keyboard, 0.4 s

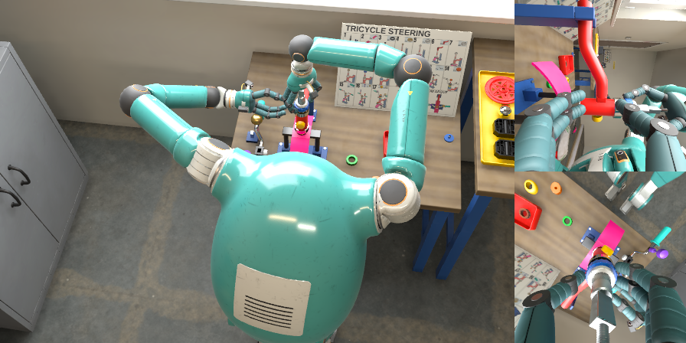R 40 1413 1101, 0 100 0, -88 0 -47, 42, tips 0 -30 146, 12 29 146, -12 29 147. L -23 1485 1155, 99 2 -16, 1 -100 -1, 42, tips 0 30 146, 12 -29 147, -12 -29 147. Base. Camera 1704, -6 85 52, 100 7 0

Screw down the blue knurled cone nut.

R> q52 thumb 0 -1 0
